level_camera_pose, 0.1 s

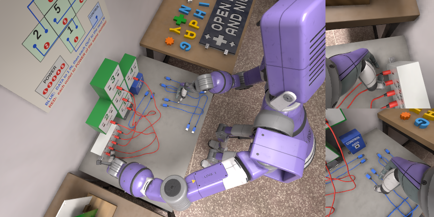R 78 995 436, -40 78 -47, -20 43 88, 13, tips 15 27 125, 15 66 126, 7 44 74, -10 40 66. L -279 1051 131, -24 63 74, 24 -70 68, 12, tips 17 -27 106, 17 -66 108, 7 -43 73, -10 -41 66. Base. Camera 1094, -1 93 36, 100 1 0
R520749359460578453480543588013t500500500i500500500m500500500r500500500 L430763283476563574524430568012t500500500i500500500m500500500r500500500 B500500500

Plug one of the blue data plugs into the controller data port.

R520749359460579453480543588013i500501500 L438759278477563574525430567012m500500501
